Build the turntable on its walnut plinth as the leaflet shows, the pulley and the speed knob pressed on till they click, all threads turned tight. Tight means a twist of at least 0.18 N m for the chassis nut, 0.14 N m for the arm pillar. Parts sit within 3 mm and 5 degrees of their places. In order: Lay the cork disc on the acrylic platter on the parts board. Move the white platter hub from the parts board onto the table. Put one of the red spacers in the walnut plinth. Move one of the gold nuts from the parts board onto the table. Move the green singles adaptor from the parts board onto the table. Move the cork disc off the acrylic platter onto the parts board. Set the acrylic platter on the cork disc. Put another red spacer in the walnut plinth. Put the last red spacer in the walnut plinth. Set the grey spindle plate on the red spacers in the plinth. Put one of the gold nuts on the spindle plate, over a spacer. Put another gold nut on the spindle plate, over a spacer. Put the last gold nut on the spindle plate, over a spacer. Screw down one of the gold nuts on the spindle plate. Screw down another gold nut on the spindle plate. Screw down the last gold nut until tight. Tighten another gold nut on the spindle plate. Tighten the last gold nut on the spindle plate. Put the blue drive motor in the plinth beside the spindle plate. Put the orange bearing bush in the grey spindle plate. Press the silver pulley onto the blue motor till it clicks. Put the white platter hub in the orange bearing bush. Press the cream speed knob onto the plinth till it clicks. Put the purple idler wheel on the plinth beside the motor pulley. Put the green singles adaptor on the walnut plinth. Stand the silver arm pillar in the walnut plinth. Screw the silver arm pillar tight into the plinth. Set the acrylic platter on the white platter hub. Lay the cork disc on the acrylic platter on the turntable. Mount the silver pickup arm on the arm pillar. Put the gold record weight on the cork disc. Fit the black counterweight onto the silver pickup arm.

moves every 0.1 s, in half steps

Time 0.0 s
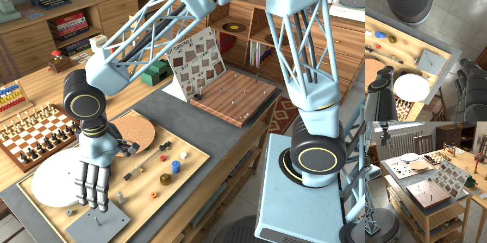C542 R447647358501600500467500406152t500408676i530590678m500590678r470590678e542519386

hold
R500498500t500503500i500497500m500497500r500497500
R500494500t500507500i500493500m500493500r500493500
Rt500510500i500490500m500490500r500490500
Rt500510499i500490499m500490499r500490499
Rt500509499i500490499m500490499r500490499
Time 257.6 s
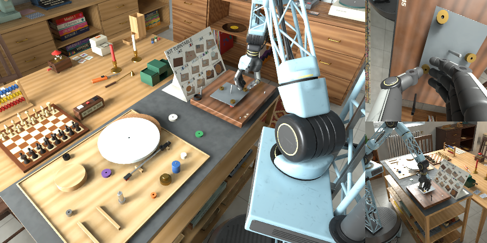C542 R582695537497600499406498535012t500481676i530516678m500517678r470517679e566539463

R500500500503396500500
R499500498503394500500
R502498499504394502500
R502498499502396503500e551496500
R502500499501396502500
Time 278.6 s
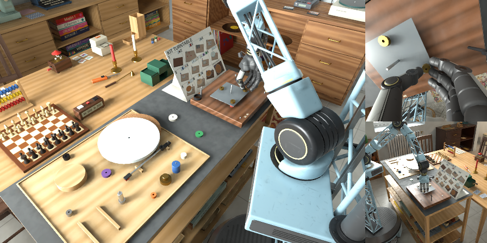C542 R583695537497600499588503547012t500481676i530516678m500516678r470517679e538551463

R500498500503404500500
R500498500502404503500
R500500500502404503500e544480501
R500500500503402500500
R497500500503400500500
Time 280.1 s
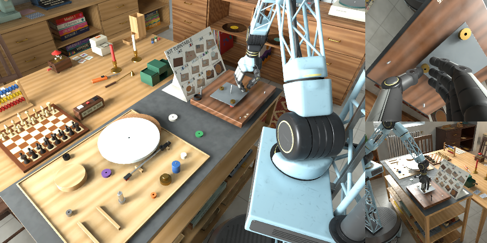C542 R582695537497600499400497493012t500481676i530516678m500516678r470517679e577538463

R502498499504396502500
R499500498504396502500
R502500499503396500500
R502500499503394500500
R500500500501400502500
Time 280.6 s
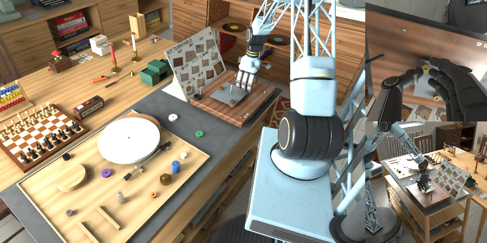C542 R583695537497600499450498413012t500481676i530516678m500516678r470517679e591538463

R500510500501434502500
R500520500501480502500
R499518498500536500500
R499508498497580500500
R499506498497602500500t500500499m500500501
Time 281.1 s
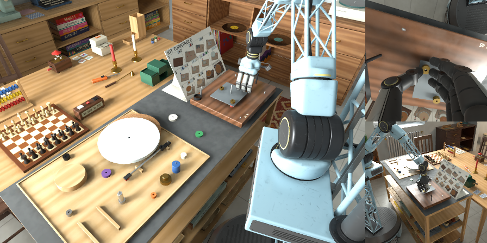C542 R583697537497600499452498413012t500481676i530516678m500517678r470517679e592539464

R500506500497608500500
R499506498496610498500t500501499m500500501
R499506498494610499500m500499501
R499506498494608499500t500502500
R500506500496608498500
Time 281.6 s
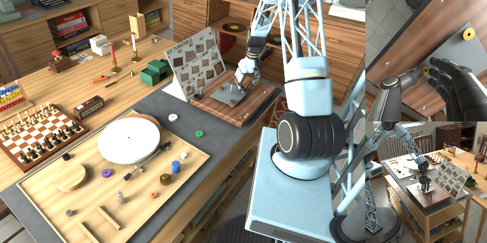C542 R583697537497600499400497501012t500481675i530516678m500517679r470517679e579539465

R499506498496608498500
R499506498496608498500
R499506498497608500500
R499506498497608500500e438514503
R499506498496608498500
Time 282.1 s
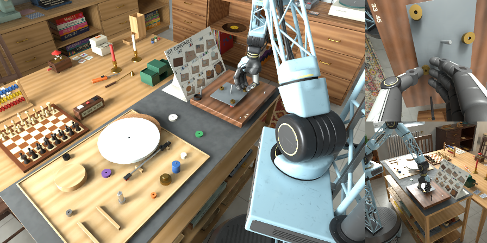C542 R583697537496600499445499584012t500481676i530516678m500517679r470517679e565541465

R500506500496606498500t500500501m500500499
R500506500496594498500
R499506498497558500500m500500498
Rt500501500m500499499
Rm500498500
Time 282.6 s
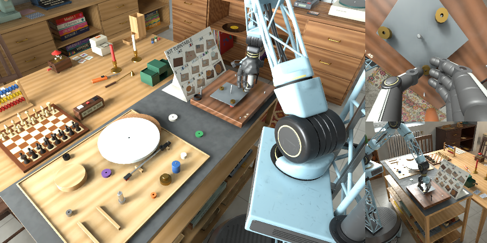C542 R583697537497600499496501600013t500481676i530516678m500518677r470517679e555544465

Rm500497501
R498506501500512500500
R500506500499548498500
R499506498497582500500m500499500
R499506498497598500500
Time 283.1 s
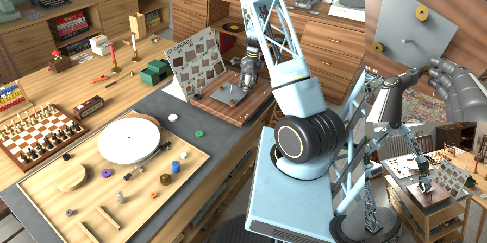C542 R583697537497600499535502594013t500481676i530516678m500517678r470517679e551546465

R499506498497600500500t500500499
R499506498496600498500e444530500
R499506498496600498500m500498499
R500506497496598498500m500497500
R500504497497596500500
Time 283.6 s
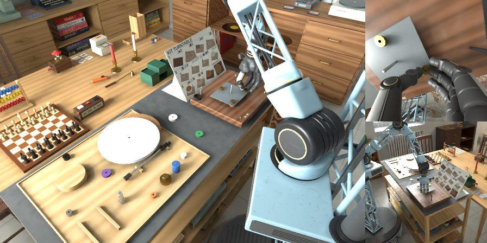C542 R583697537497600499595504531013t500481675i530516678m500517678r470517679e539552465

R499506498497596500500
R498506497497594500500e453534501
R498506497497594500500
R496506498496594498500
R497506500496592498500
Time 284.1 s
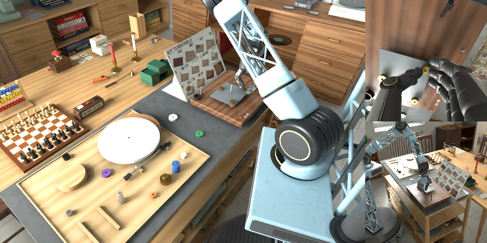C542 R583697537497600499586502449012t500480675i530516678m500516678r470517679e528560465

R497504500497592500500t500501501m500501500
R496506498497592500500t500502501e463536501
R497506500497590500500t500503501m500501500
R497498500499570498500t500504501
R502488499499536498500
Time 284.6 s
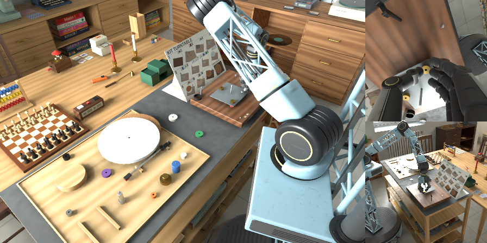C542 R583697537496600499534501406013t500482676i530516678m500518678r470517679e519567464

R502484499500492500500m500497500
R500488500501448502500t500501499m500498500e516480498
R500496500503420500500t500499499m500499500
R500500500503412500500t500498499
R501498502503410500500
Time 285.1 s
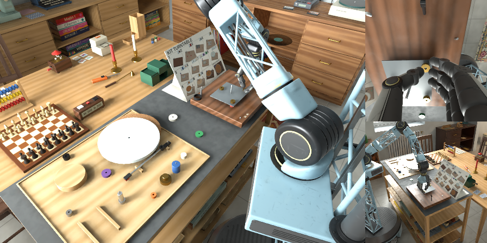C542 R583695537497600499572502431010t500483676i530516678m500516678r470517679e524561463

R501498502503410500500t500498500
R500498500503408500500e536472500
R498498501504408502500
R498500501502408503500
R501500502501408502500
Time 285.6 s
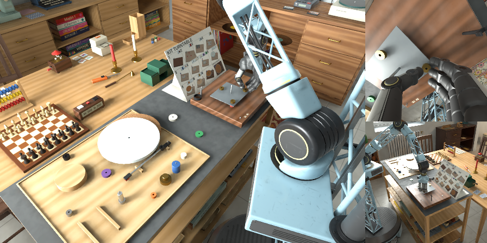C542 R583695537496600499598504517011t500481676i530516678m500516678r470517679e535553464

R501500502503406500500e537476499
R500498500503404500500
R499498498504402502500
R500498500504402502500
R500500500503404500500
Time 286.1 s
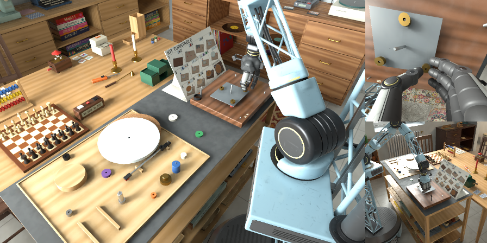C542 R583695537497600499556503583011t500481676i530516678m500516678r470517679e547546463

R498500501503402500500
R498498501503400500500e546482500
R500498500504398502500
R499500498502398503500
R500500500503400500500
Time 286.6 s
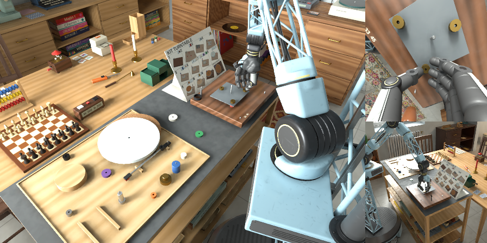C542 R583695537497600499458500591011t500481676i530516678m500516678r470517679e560541463

R500500500503400500500e543488499
R499504498503422500500
R502516499501460502500
R500520500498512501500
R498512501497564500500
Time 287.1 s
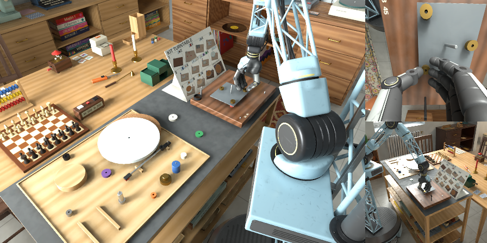C542 R583697537497600499430499571011t500481676i530516678m500516678r470517679e567541465

R499508498497594500500m500502501
R499506498497602500500m500502501
R500506500496604498500t500501499
R500506500496604498500m500502501e438524503
R499504498496604498500t500502500m500500501
